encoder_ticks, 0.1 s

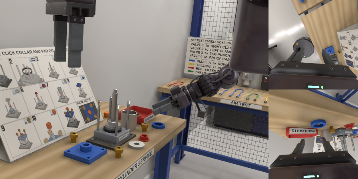R joints 32 85 -93 115 27 -4 -117, 435 -287 61, 78 38 -50, -44 90 0, 60. L joints 147 61 -133 127 -83 25 29, 378 275 292, 0 0 -100, 88 -48 0, 62. Torso joints 787. Base. Camera 27 678 358, 45 -87 -21, -88 -48 8
2408,3019,985,3355,2353,2003,713,60,3716,2740,540,3491,1105,2333,2377,62,787,0,0,2048

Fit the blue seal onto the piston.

2389,3034,972,3344,2350,2094,672,60,3716,2740,540,3491,1105,2333,2377,62,787,0,0,2048
